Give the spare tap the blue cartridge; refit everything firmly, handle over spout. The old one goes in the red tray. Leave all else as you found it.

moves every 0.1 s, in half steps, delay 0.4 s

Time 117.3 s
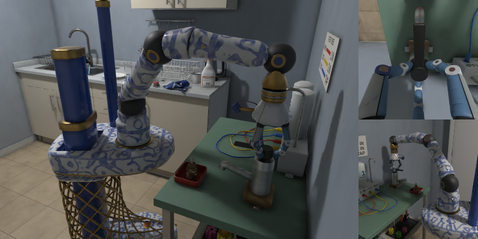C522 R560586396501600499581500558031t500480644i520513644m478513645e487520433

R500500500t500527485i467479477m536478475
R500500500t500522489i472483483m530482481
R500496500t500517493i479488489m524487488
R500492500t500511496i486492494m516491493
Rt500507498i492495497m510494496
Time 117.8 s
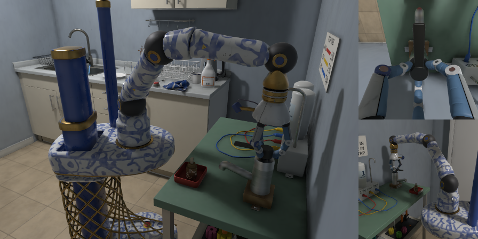C522 R560585396500600500581500558032t500478645i521513645m479513645e487521433

Rt500506498i493496497m509495497
R498494499t500506498i494497497m508496497
Rt500505498i494497498m507496498
Rt500504498i496498498m505497498
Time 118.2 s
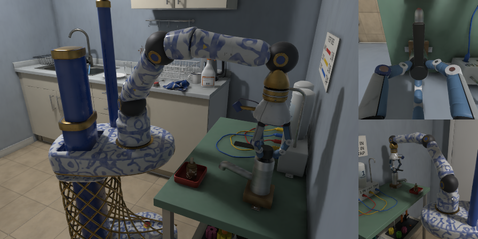C522 R560585396500600500581500558034t500477646i522513646m478513646e488521433

R499498502t500501499i498499499m502499499
R499496502t500499500i500499500m500500499
R500474500t500499500i501500500m499500500
R498444501t500498500i502501500m499500500
R493420504t500498500i502501500m498501500
R483410510t500493500i505503500m496503500
R462418522t500488500i509505500m491505500
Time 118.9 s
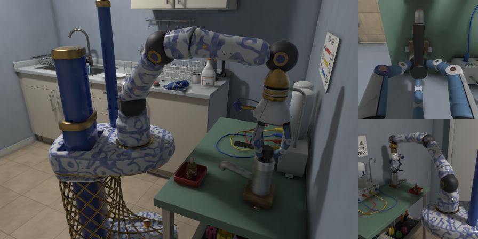C522 R560582396500600500581500558038t500475646i524514647m476514647e488520434

R438432536t500484500i513508500m488507500
R420452546t500483500i515509500m485509500
R417466549t500483500i516509500m484509500e419442556
R430476542t500482500i517509500m484510500e435456552
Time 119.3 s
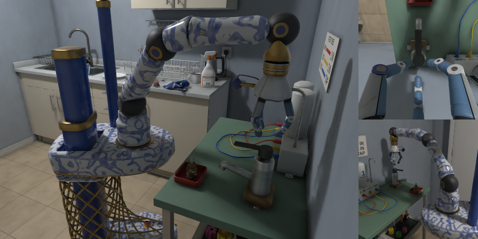C522 R556565399500600500581500558049t500468646i529516647m472516647e486516438

R448484531t500485500i513508500m487508499
R470492516i507504500
R490498505
Rm498501500
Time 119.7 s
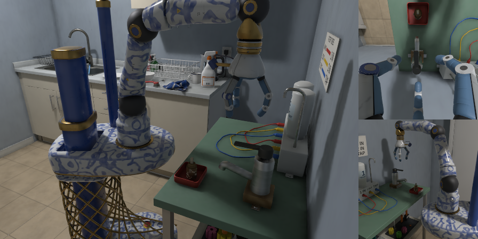C522 R540556408501600499581500558092t500446647i547527647m454527647e470504450

hold
hold
hold
hold
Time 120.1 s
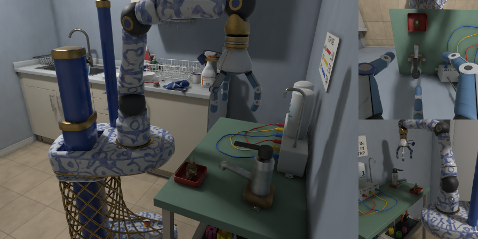C522 R537555410500600500581500558109t500437647i554531647m446531646e468502453

hold
hold
hold
hold
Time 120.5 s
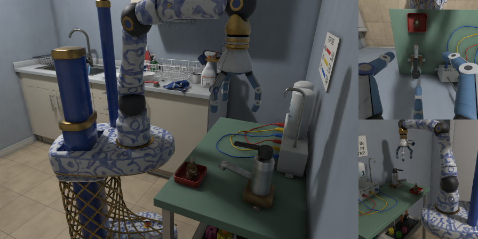C522 R537555410500600500581500558110t500437647i554531647m445532647e468502453

hold
hold
hold
hold
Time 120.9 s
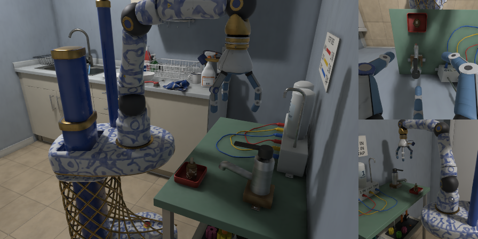C522 R537555410500600500581500558110t500437647i554531647m445532647e468502453

done
